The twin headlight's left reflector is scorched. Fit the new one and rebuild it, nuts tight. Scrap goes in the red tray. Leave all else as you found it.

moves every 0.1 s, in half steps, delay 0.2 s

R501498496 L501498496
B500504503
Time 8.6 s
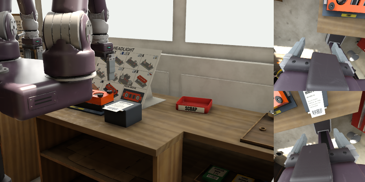C516 R465565524500600499577500436094e462452484 L379567592500600499577499436094e383456547

B501513511
B503526522
B504537531
B504547539
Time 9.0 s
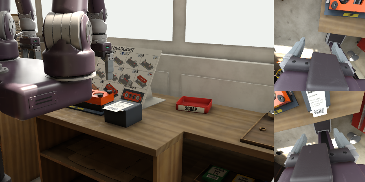C516 R460565529499600500579501438094e457452490 L372566593499600499579500438094e376456550

L491502504 B504553545
B505556547
R499498496 B504555546
B504552544
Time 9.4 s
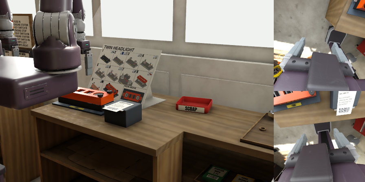C516 R432566551500600499586500449094e437452510 L337567604500600499586499449094e348456560

B504544537
B503534529
B502523520
B501511509
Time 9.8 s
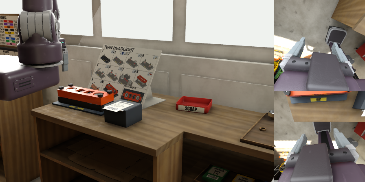C516 R407566567500600499591499459094e416452526 L306567608501600499591499459094e322456565

hold
hold
hold
hold
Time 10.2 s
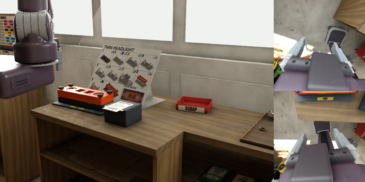C516 R404565568500600499592500461094e413452528 L303566607500600499592500461094e319456565

hold
hold
hold
hold
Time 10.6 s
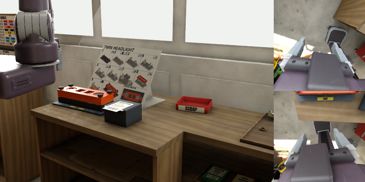C516 R403566568500600499592500461094e413452528 L302567608500600499592499461094e318456566

hold
R522502504500500500460 L523500498500502500460
R546504513500500500460 L549502499500504500460
R577508522500498500460 L580504498500504500460
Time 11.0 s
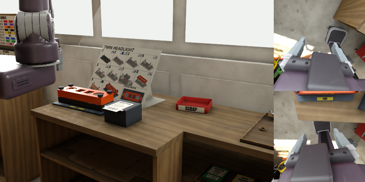C516 R404566568500600499592500461094e413452528 L303567608500600499592499461093e318456566

R600512529500498500483 L602504498500506500484
R610516530 L612506498500508500500
R610516530502500498500 L614506501502508498500
R604516529503498496500 L610508498500506498500
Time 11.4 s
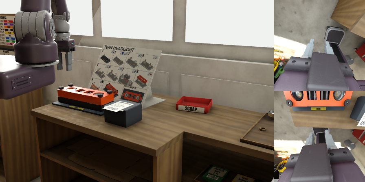C516 R425569575499600498592501461039e425455534 L324568608499600499590500456038e330455567

R604518529 L611508496500506498500
R606524532 L612510498501508496500
R604528531502498498500 L612510498501508496500
R597534528 L614510501500508498500
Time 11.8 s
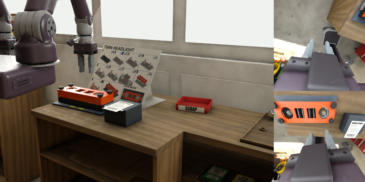C516 R447573582499600499593500462039e437462539 L348570608499600499587501452038e343456568

R581538523 L612512500500508498500
R550536513 L610514498501506496500
R522528504 L608514498501506496500
R504514499 L608516500500508498500
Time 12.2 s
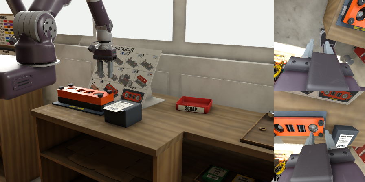C516 R464581587499600500593501463039e447472544 L372573609499600500585501447038e356460569

L608518500500508498500
L600524500500508498500
R500498500 L587528500501506496500
L555528500501504496500
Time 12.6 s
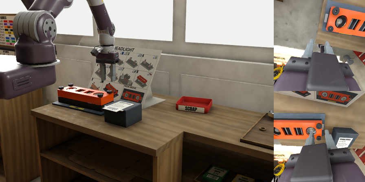C516 R465583587500600500593500463039e448473544 L395578609499600500582501442038e370468570

L524524500
L506512499
hold
hold
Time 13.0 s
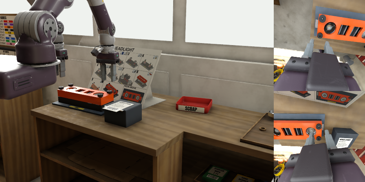C516 R465583587500600500593500463039e448473544 L403583609500600500581500441038e375473571

hold
L500500500
hold
hold
R496496497
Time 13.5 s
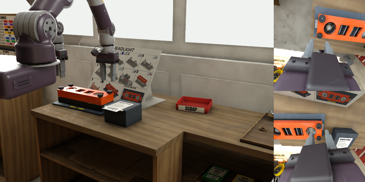C516 R465583587500600500593500463039e448473544 L403583609500600500581500441038e375473572

hold
hold
L498498498
hold
R500506500 L498506498
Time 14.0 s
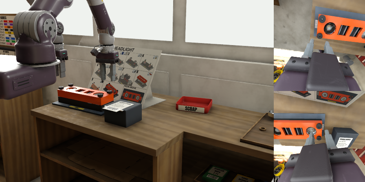C516 R464583587500600500593500463039e448473544 L403583609500600500581500441038e375473572

R500522500 L500522500
R500536502 L500536500
R501546504 L500546500500502500500
R501546504 L502546500
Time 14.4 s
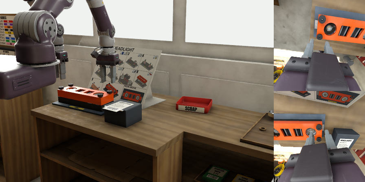C516 R465588588500600500593500463039e449477546 L403588609500600500581500441038e376477573

R500538502 L502538500
R498528498 L500528498502500500500
R498520498 L498520498
R498512498 L498512498
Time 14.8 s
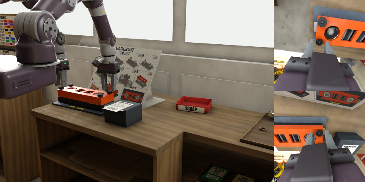C516 R465597589500600500593500463039e450483549 L403597610500600500580500440038e378483575

hold
hold
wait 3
L496496497
hold
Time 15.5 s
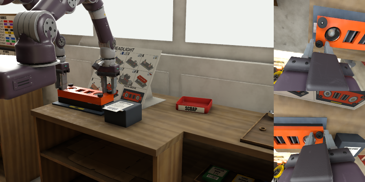C516 R465598589500600500593500463039e450485550 L403599609500600500580500440038e378485576

hold
hold
R500498498500500500462 L498498498500500500462
hold
hold
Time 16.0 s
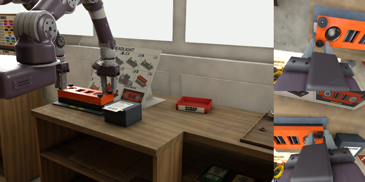C516 R465598589500600500593500463033e450485550 L403598609500600500580500440038e378484576

hold
R498498498500474500500 L496498499500476500500
R498498498500430500500 L496498499500432500500
R498498498500400498500 L496498499500400500500
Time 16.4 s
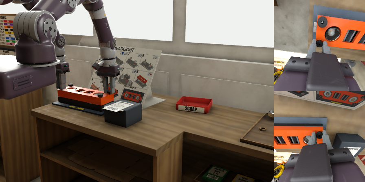C516 R465598589500600500595500470023e450485550 L403598609500600500584500446024e378484576

R498498498498392498500 L496498499500390498500
R498498498498390498500 L496498499500388498500
R498498498500390498500 L496498499500390498500
R498498498500392498500 L496498499500390498500
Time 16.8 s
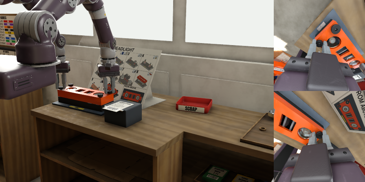C516 R465598589500600500588500547023e450485550 L403598609499600500598501521024e378484576

R498498498500392498500 L494498499500390498500
R498498498500388498500 L494498499500388498500
R498498498500390498500 L494498499500388498500
R498498498500390498500 L494498499500388498500
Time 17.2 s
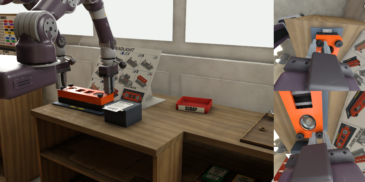C516 R465598589499600500526500597023e450485550 L404598609500600500551500586024e378484576

R498498498500392498500 L494498497500390500500
R498498498500390498500 L492498497500388500500
R498498498500390498500 L492498497500390500500
R498498498500416498500 L492498497500414500500
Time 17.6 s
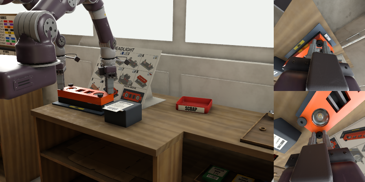C516 R465598589500600500446500584023e450485549 L404598610500600500470500596024e378484576

R498498498500460500500 L493498495500458500500
hold
L493498495498498502500
hold
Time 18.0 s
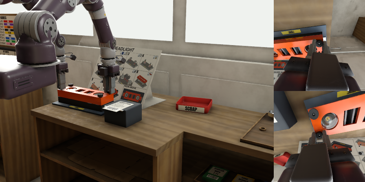C516 R465598589500600500418500557023e450485549 L404598610501600501436500577024e378484575

hold
L498498498500500500500
hold
hold
hold
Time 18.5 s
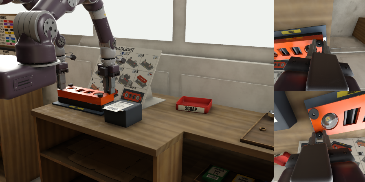C516 R465598589500600500418500557023e450485549 L404598610500600501436500577024e378484575

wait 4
R498498498500500500512 L498498498500500500511
hold
hold
hold
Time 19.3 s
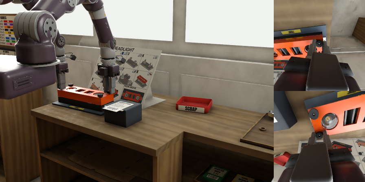C516 R465598589500600499418500557035e450485550 L404598610500600501436500577035e378484575

R498498498500512500500 L498498500500512500500
R498498498500554500500 L496498497500554502500
R498498498502596498500 L495498495500596502500
R498496500502616498500 L496498497500616502500
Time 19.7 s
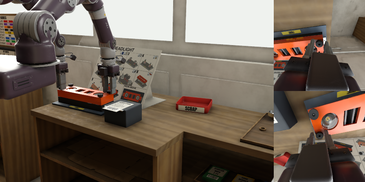C516 R465598589500600499423500564035e450485549 L403598610500600501443500582035e378484575

R498498498500620500500 L496498497500620500500
R498498498500620502500 L498498498500620500500
R498498498500616500500 L498498500500616500500
R500498500500618500500 L500498500500618500500
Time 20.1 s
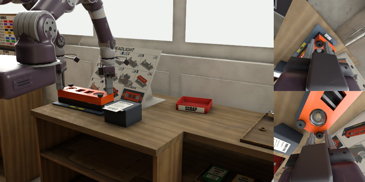C516 R465598589500600500499500600035e450485549 L403598609500600500526500597035e378484575

R498498500500618500500 L498498498502618500500
R498498498500618500500 L498498498502618502500
R498498498500618500500 L498498498500616502500
R498498498502618500500 L498500498500616500500
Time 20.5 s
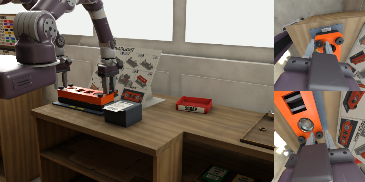C516 R465598589500600500570500571035e450485549 L403598609500600500587500550035e378484575

R498498498502618500500 L498500498500618500500
R498498498500618500500 L498498498502620502500
R498498498500618500500 L498498498502620502500
R498498498500620500500 L498498498500620500500
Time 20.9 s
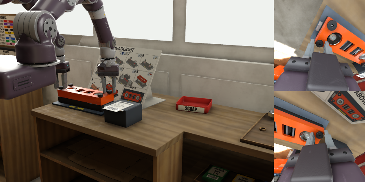C516 R465598589500600500598500480035e450485549 L403598609500600500589500454035e378484575

R500498500502618500500 L498498500500618500500
R500498500502618500500 L498498500502618500500
R498498498502618500500 L498498498502618502500
R498498498500620500500 L500498498500620502500
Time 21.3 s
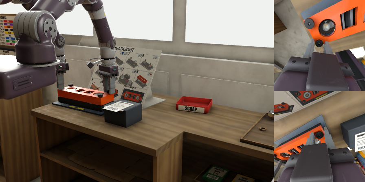C516 R465598589500600500545500411035e450485549 L403598609500600500520500402035e378484575

R498498498500620500500 L500498498500620500500
R498498500502620500500 L498498498502618500500
R498498500502618500500 L498498500502618500500
R498498498500620500500 L498498498500620500500
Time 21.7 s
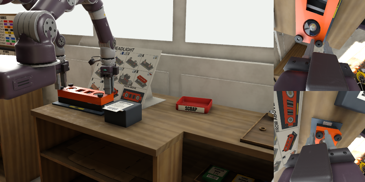C516 R465598589500600500458500409035e450485549 L403598609500600500436500423035e378484575

R498498498500618500500 L498498498500618502500
R498498498500616500500 L498498498502618500500
R498498498500606500500 L498498498502608500500
R498498498500564498500 L498498500500564500500
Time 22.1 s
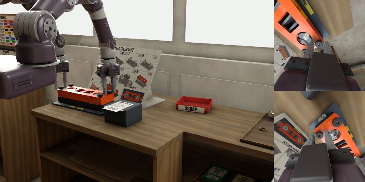C516 R465598589500600500403500476035e450486549 L403598609500600500400500503035e378484575

R498498498500522498500
hold
hold
R500498500502500500465 L498498498500500500465
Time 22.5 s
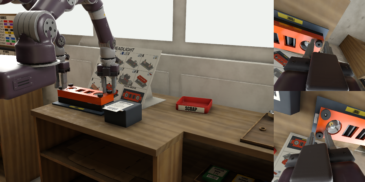C516 R465598589500600499401500516035e449486549 L403598609500600500409500541035e378485575

hold
R498498498500500500500
hold
R498498498500488500500 L496498499500488500500
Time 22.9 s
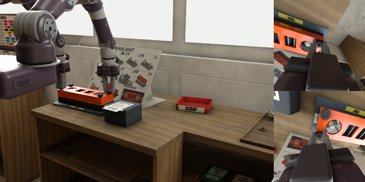C516 R465598589500600500401500516024e450486549 L403598609500600500409500541022e378485575

R498498498500446500500 L496500499500444500500
R498498498500404500500 L496500499500402500500
R498498498500384500500 L496500499500384500500
R498496498498380500500 L496500499500380498500
